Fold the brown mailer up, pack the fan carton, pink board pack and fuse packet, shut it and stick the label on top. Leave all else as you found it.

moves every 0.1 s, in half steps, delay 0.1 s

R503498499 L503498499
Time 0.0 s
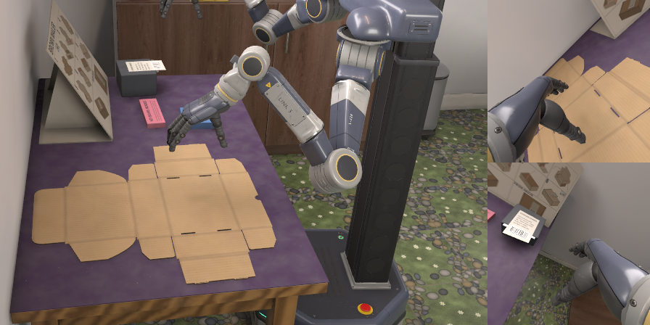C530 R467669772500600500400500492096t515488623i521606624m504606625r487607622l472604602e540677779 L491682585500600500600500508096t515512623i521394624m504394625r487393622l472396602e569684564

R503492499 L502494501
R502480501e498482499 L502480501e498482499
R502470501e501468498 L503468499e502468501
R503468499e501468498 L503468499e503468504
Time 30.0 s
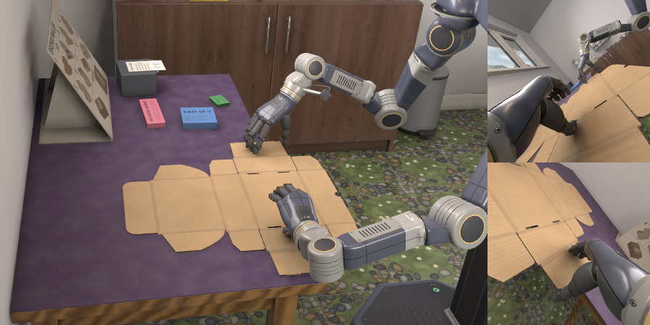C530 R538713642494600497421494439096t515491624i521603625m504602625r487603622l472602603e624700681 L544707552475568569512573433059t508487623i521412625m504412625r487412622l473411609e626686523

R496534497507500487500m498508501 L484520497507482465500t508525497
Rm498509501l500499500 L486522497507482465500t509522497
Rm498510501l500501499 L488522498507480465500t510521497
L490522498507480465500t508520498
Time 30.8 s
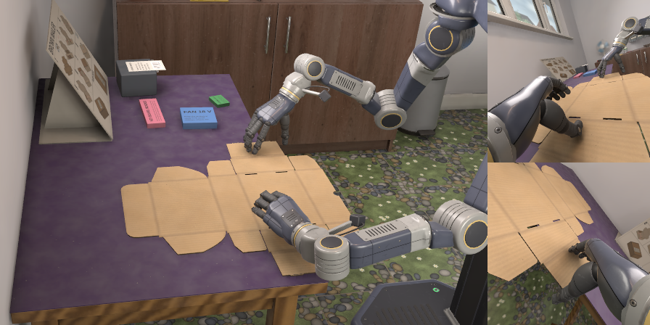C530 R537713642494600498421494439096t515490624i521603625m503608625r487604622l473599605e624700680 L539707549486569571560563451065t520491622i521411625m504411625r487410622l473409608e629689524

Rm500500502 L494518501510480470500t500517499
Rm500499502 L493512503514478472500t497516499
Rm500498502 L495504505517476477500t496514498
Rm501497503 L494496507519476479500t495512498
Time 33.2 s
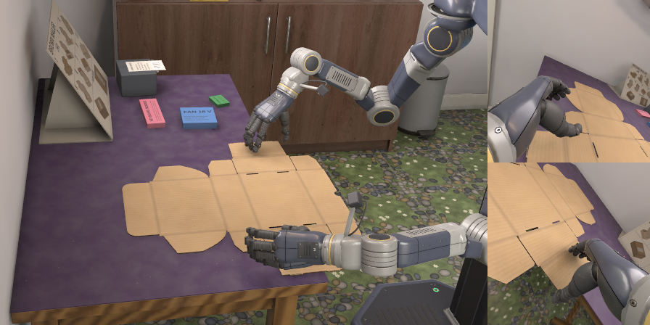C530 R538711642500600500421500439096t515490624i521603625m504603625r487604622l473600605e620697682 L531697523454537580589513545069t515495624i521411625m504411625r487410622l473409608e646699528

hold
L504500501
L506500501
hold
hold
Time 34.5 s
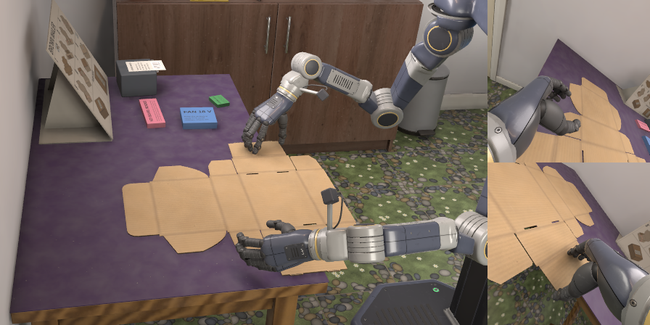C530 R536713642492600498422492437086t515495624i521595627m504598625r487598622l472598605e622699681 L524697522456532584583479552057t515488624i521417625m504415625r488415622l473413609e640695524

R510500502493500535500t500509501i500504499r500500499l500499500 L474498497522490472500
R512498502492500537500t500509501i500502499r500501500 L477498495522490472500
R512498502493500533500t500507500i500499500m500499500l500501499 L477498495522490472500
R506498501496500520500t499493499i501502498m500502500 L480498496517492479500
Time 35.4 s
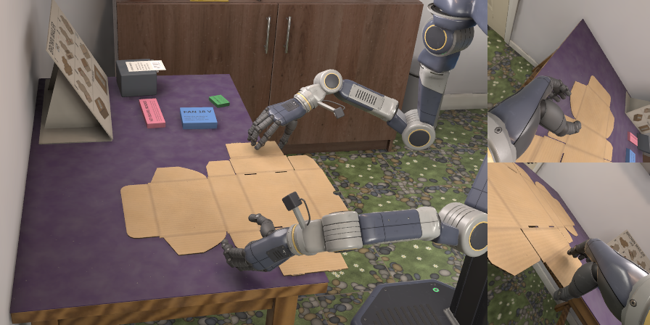C530 R537713642461592491430464439085t514496625i521596627m504597625r487598622l473594607e644707665 L517697521455524586566445550059t515490624i521416625m504415625r488415622l473413609e630686519

R502496502i500504498 L489496502511496486500
R502498502500500502500i500504498 L482496498517492479500
Ri500504498 L478496497519490475500
Ri500504498 L476498497522490474500
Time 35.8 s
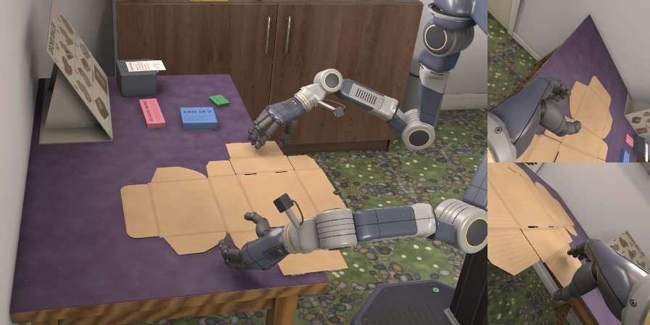C530 R537713642460591491430464439085t514496625i521596627m504597625r487598622l473595607e644707665 L514696520454522586559435548059t515490624i521416625m504415625r488415622l473413609e626683518

R502498500i500504498 L477498495522490474500
Ri500504498 L484498499516494481500
Ri501505498 L496498501506498491500
Ri501505498
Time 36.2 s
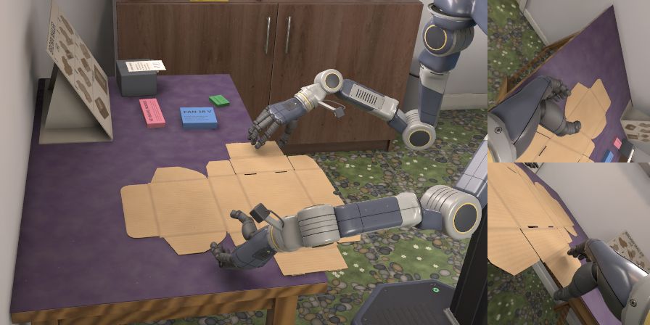C530 R537712642460591491430463439085t514496625i521595627m504597625r487598622l473595607e644707665 L509696520453517586543419540059t515490624i521416625m504415625r488415622l473413609e618674517

hold
Ri500504498
R498496500502500488500i500504498 L495498497
R492492498506498473500i500504498 L485498495
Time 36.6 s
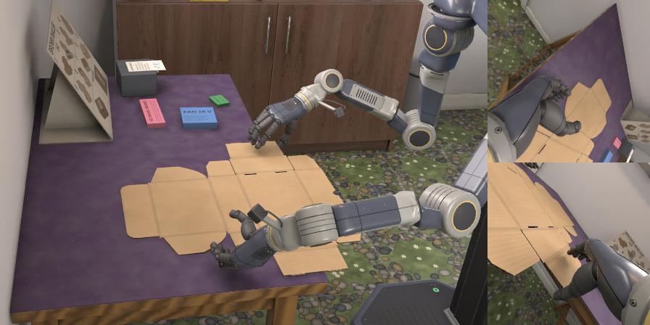C530 R537712642461592491429464439085t514496625i521596627m504597625r487598622l473595607e644707665 L509696520453518586542418540059t515490624i521416625m504415625r488415622l473413609e618674517

R488488498507498467500i500504498 L484498497
R488486498507500465500i500504498
R486488497507500465500i500504498
R482490496507498465500i500504498
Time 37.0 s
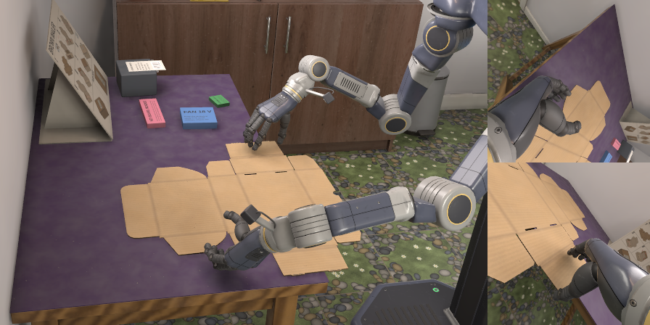C530 R535711642485599497424487437085t515496625i521595627m504597625r487598622l473595607e629702678 L506696519453517586542418540059t515490624i521416625m504415625r488415622l473413609e615670517

R480496496505498475500i500505498
R481502494i500505498 L502498500
R487510495
R492514498
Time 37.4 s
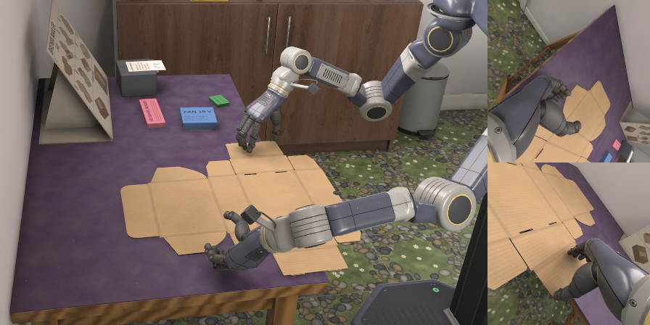C530 R531711641501600500423500436085t515496625i521596627m504597625r487598622l473595607e614695683 L506696519453518586542418540059t515490624i521416625m504415625r488415622l473413609e615670517

R502512500i501504498
R510506502i501504498
R516506503i501505498
R518504504i501505497
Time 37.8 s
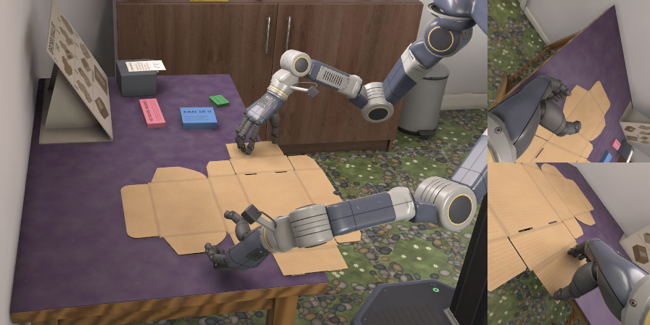C530 R532712641499600499423499436086t515496625i521596627m504598625r487598622l473595607e615695683 L506696519453518586542418540059t515490624i521416625m504415625r488415622l473413609e615670517

R518504504500500510500i501506496
R516506503495502523500t501500500i500505496m500498501
R514506503493502533500i500499500
R514508503493500535500i499496502
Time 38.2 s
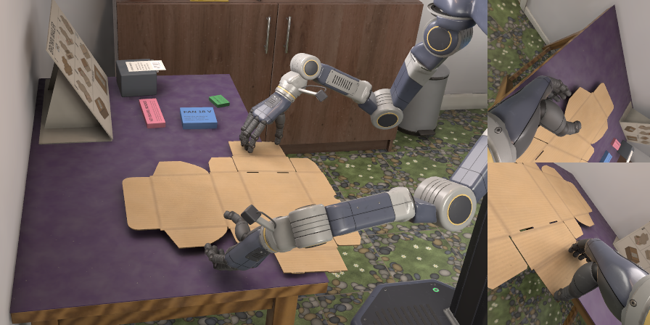C530 R534712641487599497423488437089t514497625i521602623m504599625r487598622l473595607e622699680 L506696519453517586542418540059t515490624i521416625m504415625r488415622l473413609e615670517

R512508502491500535500m500497501
R510510500491502535500
R508508502495502525500t503499499
R504508501m500498500
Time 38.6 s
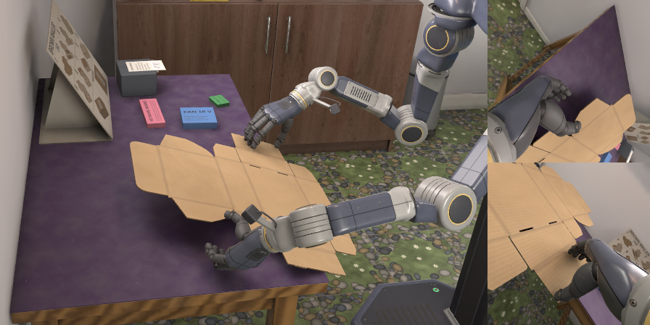C530 R535712641462592491429465439087t513496624i521598625m504598626r487598622l473596607e639706670 L506696519453517586542418540059t515490624i521416625m504415625r488415622l473413609e615670517

Rt504499500
hold
Rt505500501m500498500
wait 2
Rt505501500m500498500 L502498502
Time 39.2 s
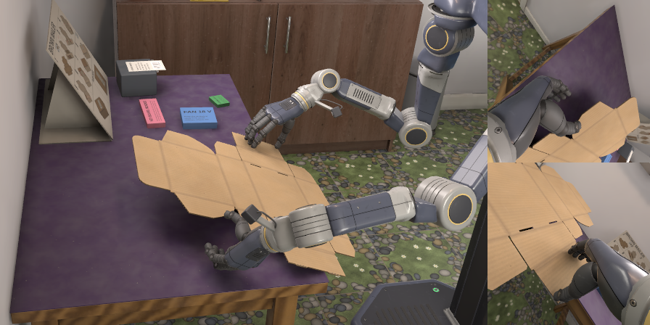C530 R535712641460591491430464439087t514496624i521598625m504597625r487598622l473596607e642706667 L506696519453517586542418540059t515490624i521416625m504415625r488415622l473413609e615670517

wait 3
Rt505501501 L495498534
L486498567
L483498582
R502508500498500498500t504502501 L485498583
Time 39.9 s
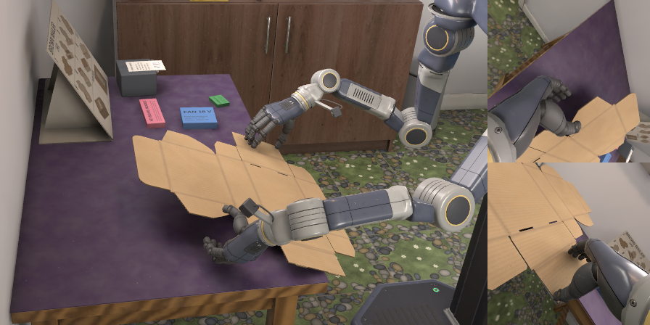C530 R535712641460591492430464439087t515496624i521598625m504597625r487598622l473596607e642706667 L505696526453517586542418540059t515490624i521416625m504415625r488415622l473413609e615672519

R498508500501500486500 L485498581
R495510497505500475500 L484500574
R493510496507500469500t504501500m500498500e438478552 L488498547
R494512499507502467500e436474550
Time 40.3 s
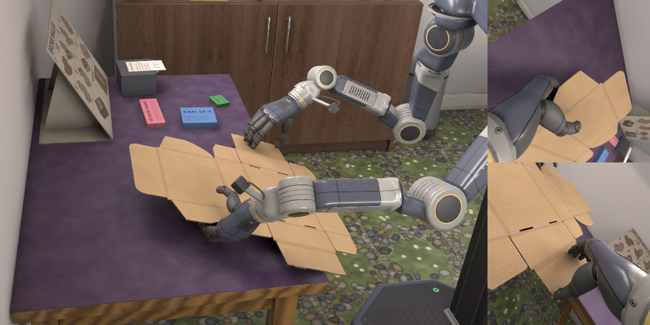C530 R535712641469595493427472438087t516496625i521598625m504597625r487598622l473596607e636705672 L501696543453518586542418540059t515490624i521416625m504416625r488415622l473413609e614676526

R496516499507502467500
R496522497507500469500t503502500
R498530498503500474500m499498501
R500538500502502480500m499499502 L502500502
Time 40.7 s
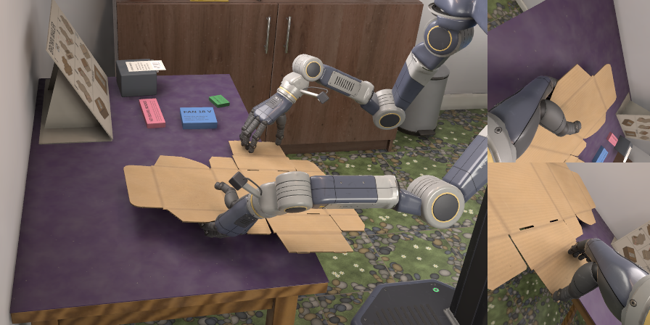C530 R534712641491600499422492437087t515495624i521598625m504597624r487598622l473596607e622699681 L500696545453517586542418540059t515490624i521416625m504416625r488415622l473413609e613676527

R504540503
R504540503502500492500t505504501
L498500502500500500500
R505540503m499500503 Li501502501
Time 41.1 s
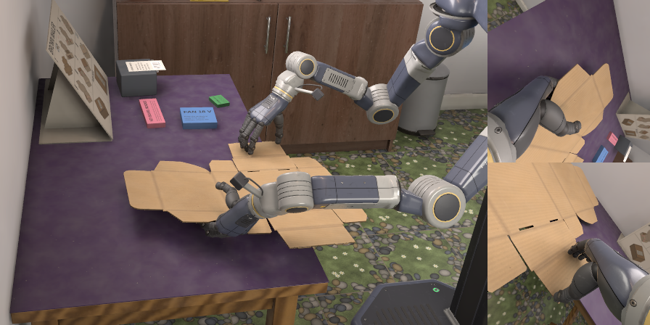C530 R533712641497600500422498437088t514494624i521597625m504596624r487598622l472596606e618696682 L501696545453517586542418539060t515490624i521415625m504416625r488415622l473413609e613676527

Rt505506502i501500500
hold
Rm499501503 Li500502500
Rt506507502 L497500504
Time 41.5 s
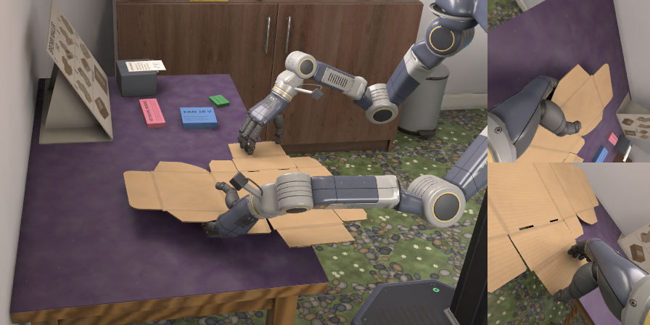C530 R533712641497600500422498437087t514494624i522597626m504596625r487598622l472596606e618696683 L501696544453517587542418539060t515490624i522415626m504416625r488415622l473413609e613675527

Ri499500500m498502502 L495502503
Rt506507501
Rt506507501m498503502 Li500502499
Rt506508501 L497498504
hold
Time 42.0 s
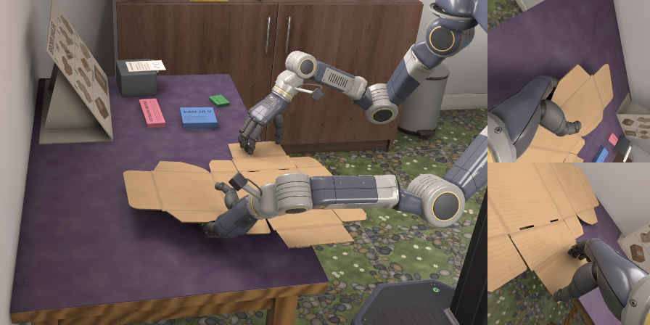C530 R533712641497600500422498437087t514495624i521597626m504596625r487598622l472597606e618696683 L501696545453517587542418539059t515490624i521415626m504416625r488415622l473413609e613675527

Rm498503502 L497500504i499502500
Rt506508501
R504540503m498503502 L503492505496502507500e512510492
R504538503t506509502 L512474509490506520500e527528489
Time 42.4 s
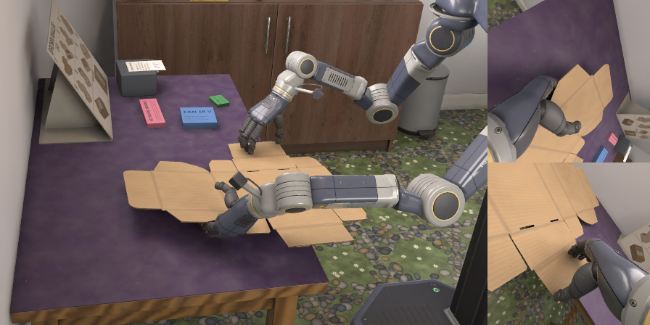C530 R533712641497600500422498437087t515495624i521597626m504597625r487598622l472597606e618696683 L501695545453517587543419539059t515490624i520416625m504416625r488415622l473413609e613675527

Rt506509502m498504502 L520464510484508529500e536538493
L525462509483508531500
Rt507509501 L523466509483508531500
Rt507510501 L523472509483510531500i501504501
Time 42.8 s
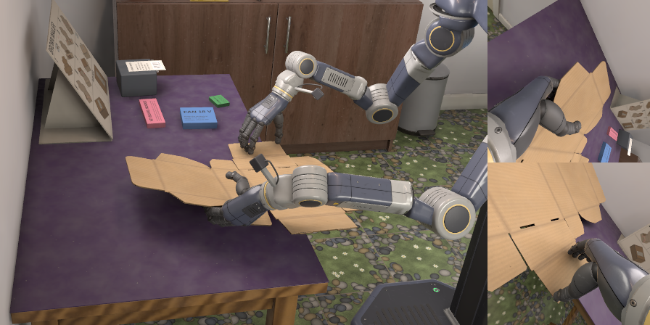C530 R533712641497600500423497437087t514495624i521597626m505597625r487598622l472597606e618696683 L505688546454518587561435545060t515490624i520414625m504416625r488415622l473413609e619682525

Rm497504501 L523478509483512531500
R504536501 L523482507483512531500
Rt507510502 L521486506484514529500
L522492505484516529500i500503500
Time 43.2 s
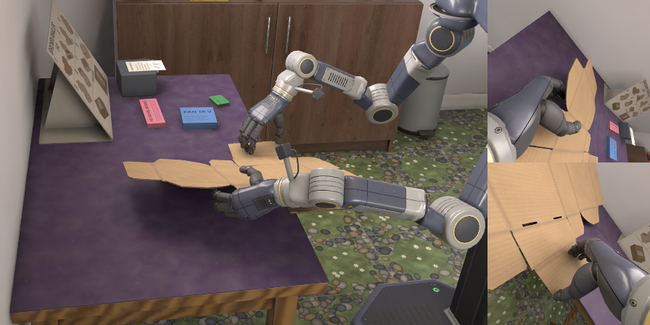C530 R534712641497600500422498437087t515496624i521597626m504598625r487598622l472597606e618696683 L511683548458519589578457546059t515490624i521416626m504416625r488415622l473413609e626688526

L524500503484516529500
L526504503484516527500
L528508504484518527500i501504499
L528512504482518529500
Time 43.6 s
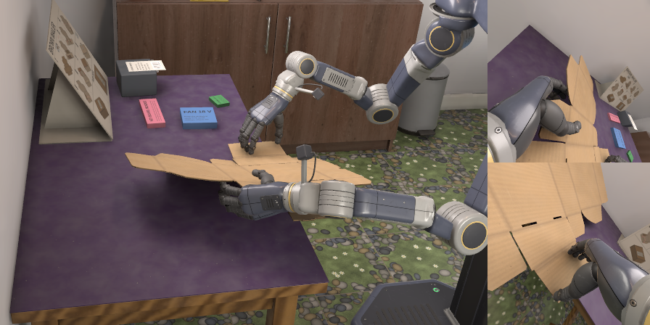C530 R534712641497600500423497437087t514496624i521597626m504598625r487598622l472597606e618697683 L517683548465523591590480540060t515490624i521415626m504416625r488415622l473413609e631691527

Rt508510502 L526516503480518526500
L523520505479518524500
Rt508510502m497503502 L523524505479518524500
Rt509510501 L525530507479520522500
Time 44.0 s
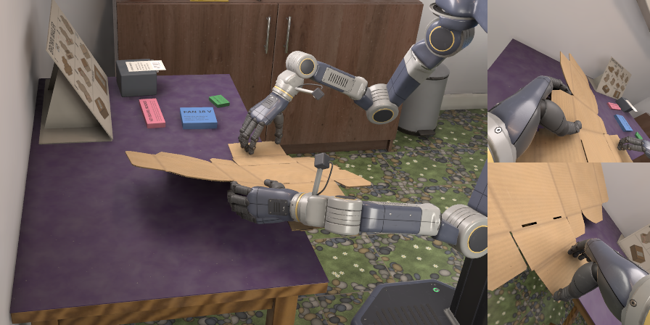C530 R534712641497600500423497437086t514496625i521597626m504598625r487598622l472597606e618697683 L523686548472531591596504529060t517490624i521414625m504416625r488415622l473413609e634694528

L525534509477522522500t498501500
Rm496504502 L524536513475522521500t496502500
L523542515475524521500i502511501
L522546513475526519500t495503500i502512501
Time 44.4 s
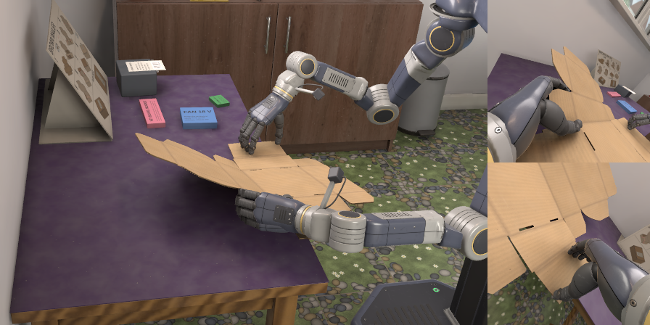C530 R534712641496600500423497436085t515497624i521597626m504597625r487598622l472597606e618697682 L528693546477542588596524514060t518488624i520410625m504416625r488415622l473413609e636695528

L520546510474528517500t495505500i502511500
L519546506474526517500t496506500i502507500
R501538504t508508501 L518548504476524517500t495506500
Rt508507501 L513546505480522516500t496506500i502503500
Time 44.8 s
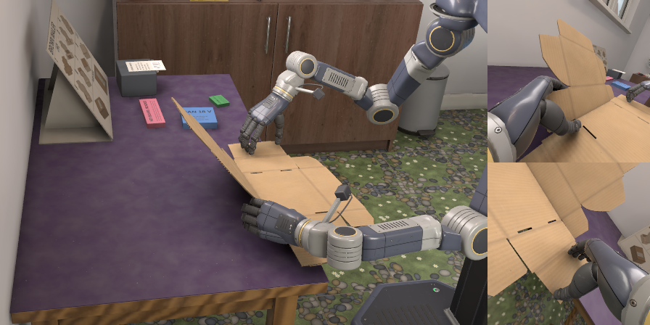C530 R534712641496600500423497436085t515498624i521597626m504598625r487598622l472597606e618697683 L532703546485554583593537493055t516488624i521420625m504416625r488415622l473413609e635694527

L508540510483518513500t495506500
L503534513487514512500t495506500i502498501
L503526515485516513500t495507500i502497501e491490492
R504538503499504494500t508506501 L504522519480520516500t493509499i501496500
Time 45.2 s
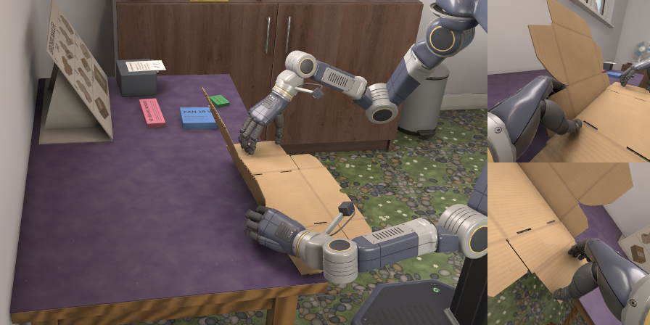C530 R534712641497600500423498436085t515498624i521597626m504598626r487598622l472597606e617696683 L534709546487560579587546479054t518487625i522421626m504416625r488415622l473413609e633692526

L506520522481524523500i501497500
Rt508505501 L508516522484524527500t489513499i500497500
L508514522486522530500t487515499i500497500
Rt508504501m498502501 L508516522486522530500t486516499
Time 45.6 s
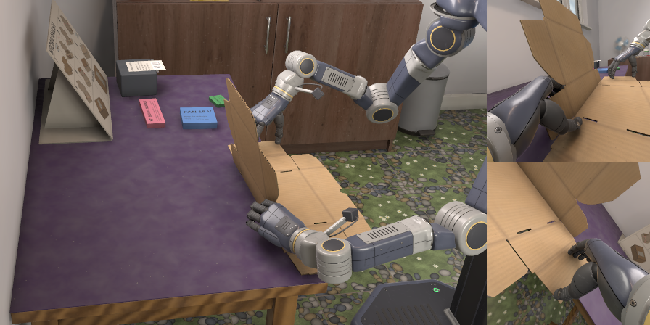C530 R534712641497600500423498437085t515498624i521597626m503598626r487598622l472597606e617696683 L536708547488566574573557461053t520484624i522417626m504416625r488415622l473413609e630689524

L508516520488522530500t486517499
Rt509503501 L508518518490522529500t485518499i500499500
Rm498501501 L508520518490522530500t485519498
Rt509502501 L511520517490520530500t484520498
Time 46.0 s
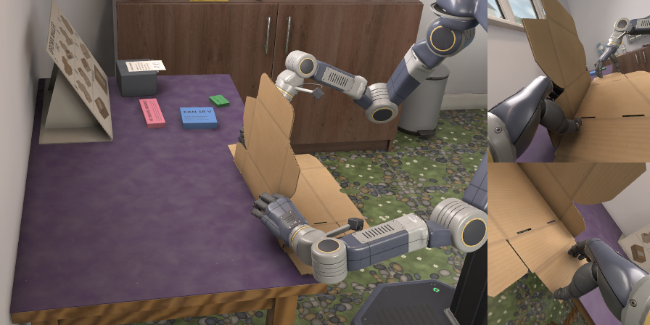C530 R534712641498600500423498437084t515499625i521597626m504599626r487598622l472597606e617696683 L538707549484569571552567447055t518485624i520415626m504416625r488415622l473413609e627687523

L511522515491520531500t484520497
Rt509501501 L509522514491520531500t484521497
Rm498500501 L509522514491520531500t494508500i501501500m500501500
Rt509500500 L510524512491522531500t498497501i501504500m500503500
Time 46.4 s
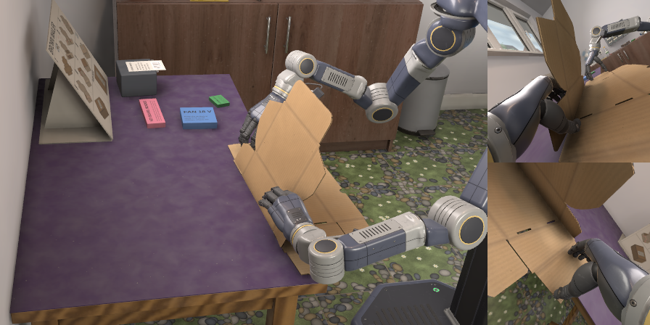C530 R534712641498600500422499437084t515499625i521597626m504599626r487598622l472597606e617696683 L540706550477569569527573437056t516486624i520415626m504416625r488415622l473413609e626686523

L506524511493518525500t499489499i501509499m500505499
R503538505t509500500 L502518511t500489498i501512499
Rt509500500m498501501 Lt500498500i501508500m500501500
Lt500499500i501509499m500506500r500507500l500505501
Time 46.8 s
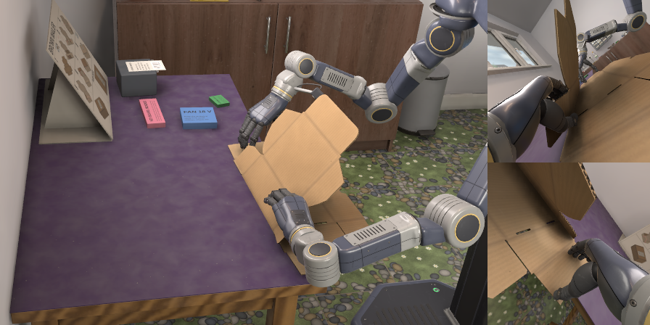C530 R533712641498600500423498437085t515497625i521597626m504597625r487598622l472597606e617696683 L541709551473568569511573432038t516473623i520419625m504420624r488415622l473413609e624685523

Lt500503501i501507500r500513500l500513500
Rt508500500 Lt500504501i501506500r500512500
Lm500502501r500508500l500508499
R500502502500500500500
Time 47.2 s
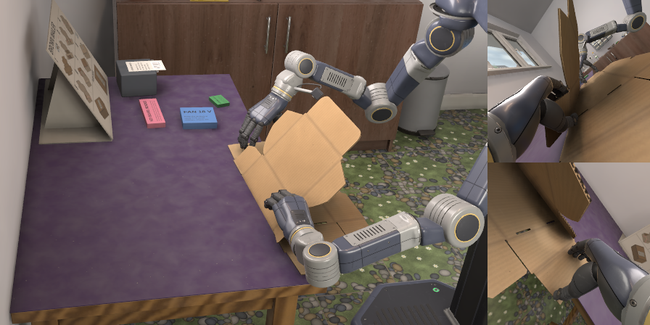C530 R533712641498600500423499437085t515497625i521597626m504597625r487598622l472597606e617696683 L541708551473567569510573433036t516474623i521421625m504426624r488428622l473426609e624685523

Rt508500500 Li500506500l500502500
R498504502t501500500 Lm500501500r500502500l500502500
Rt495500500m501500500 Lt499503501
Rt493500500
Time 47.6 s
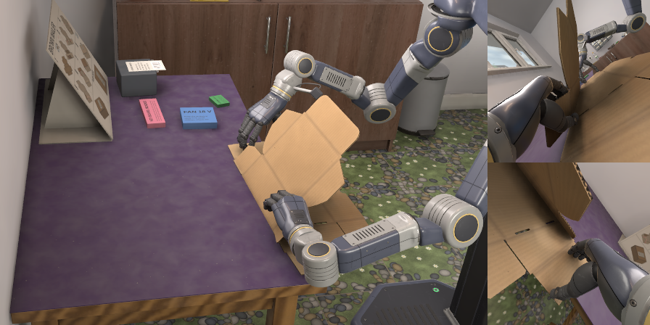C530 R533712641498600500423498436086t522497625i521597626m502598626r487598622l472597606e617696683 L541708551473567569511573433035t516474624i520422626m504427625r488431622l473429609e624685523

R502498500500500500500t493500500 Lt499502500i501506499m500502499r500501500l500501500
Rt494500500m501499500
hold
Rt500500499
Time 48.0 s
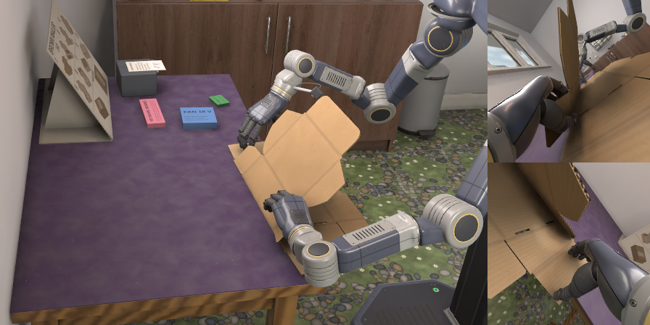C530 R533712641498600500423498437086t514496625i521597626m504598626r487598622l472597606e617696683 L541708551473567569511573433034t516475623i520423625m504428624r488432622l473430609e624685523

Rt502496500i500505500m500504500r500504500l500505498 Lm500500501
Rt502494499i500503500m500506499r500506500l500506497 L500504502501494488500t499505501i501502500m500496501r500496500l499496501
Ri500504499 L494502499505488475500t499514501i501494500m500489501r500488500l499487502
Rm500502500 L492500498507484469500t499520501i500488500m500484500r500482500l500481500
Rt500499500 L490500498507482469500t499521501i500488500m500487500r500487500l501487498
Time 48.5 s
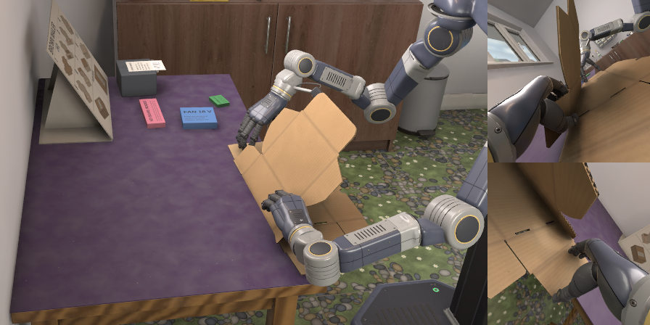C530 R533712641498600500423498437096t515491624i521601625m504603625r487604622l472602603e617696683 L540708551476568569520573435038t516476624i521422625m504424625r488427622l472423611e625685524

Ri500501500 L491504496507482469500t498522500i500491500r500490499l501494498
L493508494507482469500t498522499i501494500l500497499
L493512494507482469500t497523499l500499500
L493514494507482467500t497524498i501500500r500499500
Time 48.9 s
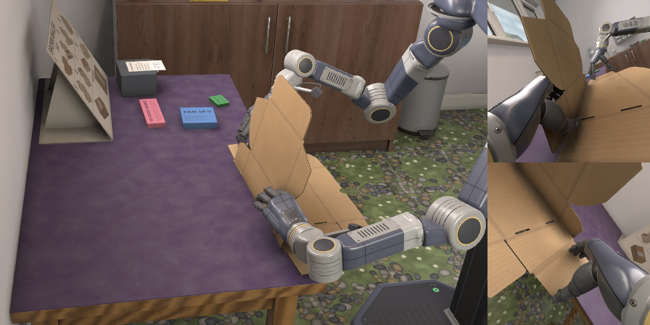C530 R533712641498600500423498437096t515490624i521604625m504603625r487604622l472603603e617696683 L538707550481569570543570443060t517485624i521409625m504411625r487411621l473410609e627687524

L493516494507480467500t496525498i500503500l500499500
L495520495507480469500t496525497
L497520493507480469500t495526496
L497520495507480469500t494527496
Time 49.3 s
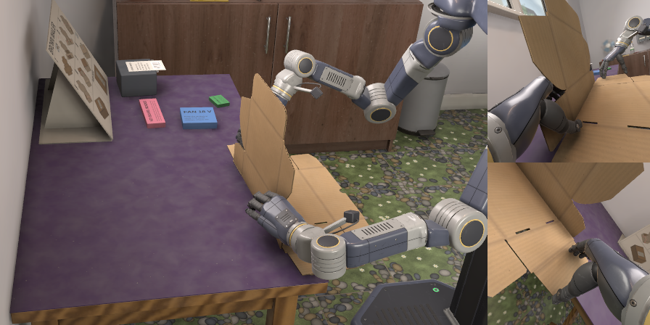C530 R533712641498600500423498437096t515490624i521603625m504603625r487604622l472603603e617696683 L535707549487568572565561455063t518489625i521410625m504411625r487410621l473408608e628689525

L498514498512480472500t493526495
L500510500515478477500t491524495
L499502504517476479500
L501496506518476481500t491514495
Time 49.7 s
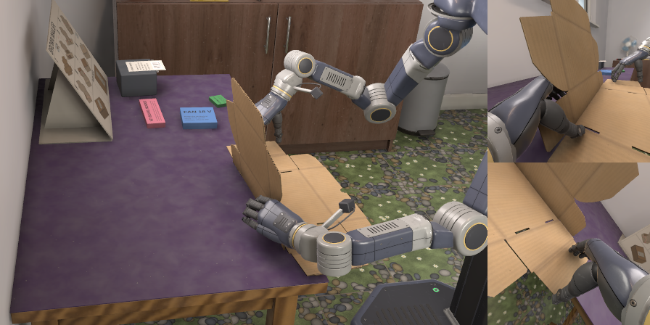C530 R533712641498600500423498436096t515490624i521603625m504603625r487604622l472603603e617696683 L534706548488564576582550471075t518501624i521410625m504411625r487410621l473408608e632692526

L499490506520476484500t493507496e530522512
L497484505522474484500t496499498
L495482505522474484500t501490502
L491486502520476484500t504484504
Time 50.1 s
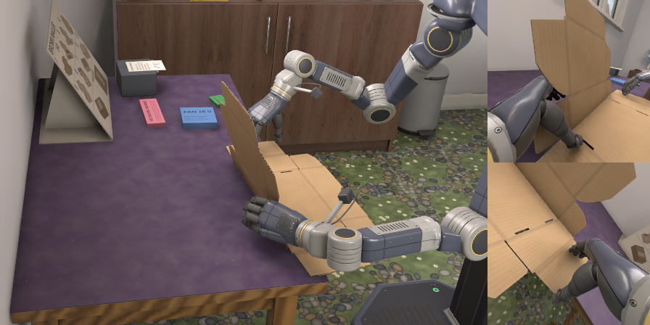C530 R533712641498600500423498436096t515490624i521603625m504603625r487604622l472603603e617696683 L533704550482554582591540494086t510512620i521410625m504411625r487410621l473408608e638696529

L488494499520478484500t505487504
L484498497522478484500
L483500494522476484500
R502502500 L484500490522476484500
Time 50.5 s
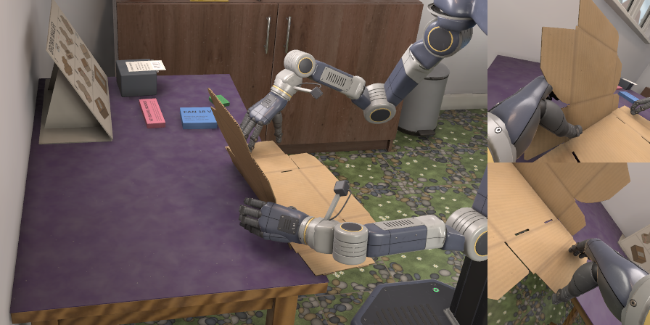C530 R533712641498600500423498437096t515490624i521603625m504603625r487604622l472603603e617696683 L530702550473544586595528515071t514497624i521410625m504411625r487410621l473408608e641699532

R504506501499502496500 L490498480517478485500
R507510504 L496494460513480488500
R507500504500502498500 L505488436506482493500
R506488501 L511484419501484496500
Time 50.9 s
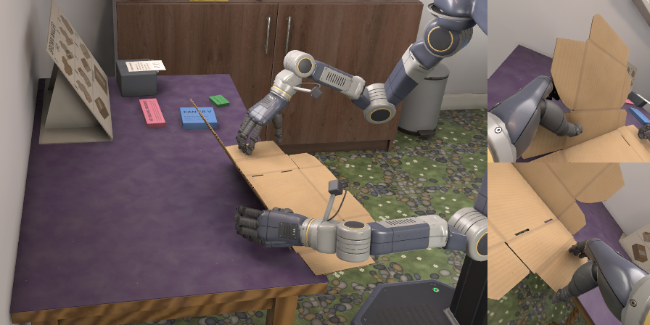C530 R533712641499600499422499437096t515490624i521603625m504605625r487604622l472603603e617696683 L527701545463535586593514534070t515496625i521410625m504411625r487410621l473408608e643700534

R502486500m501497500 L515480407496484499500
L519480408496486499500
L515486440498492500500
Rm500501500 L506494479
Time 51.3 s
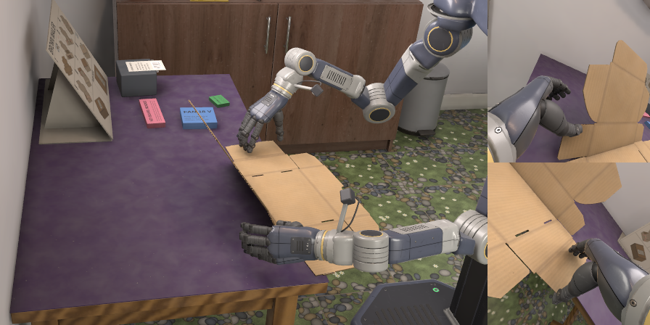C530 R534711641500600500422499438096t515490624i521603625m504603625r487604622l472603603e616696683 L529697526454537581589513545070t515496625i521410625m504411625r487410621l473408608e644699530

hold
hold
hold
hold
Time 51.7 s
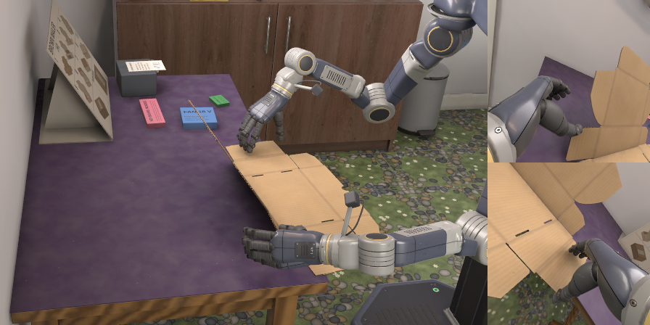C530 R534711641500600500422500438096t515490624i521603625m504603625r487604622l472603603e616696683 L530697523453537580588513546070t515496625i521410625m504411625r487410621l473408608e644699529

L504498499
hold
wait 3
Le494500509
Le488502518
